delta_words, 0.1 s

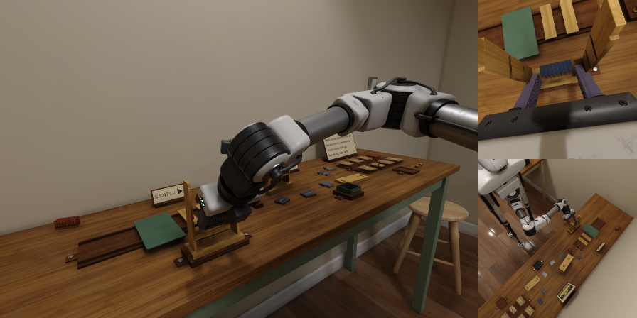R -54 239 443, -35 74 57, 85 -1 53, 59. Base. Camera 1142, -1 25 97, 100 4 0

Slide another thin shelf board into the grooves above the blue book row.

R right 12 up 35 near 18 tipaway 0 B500500500
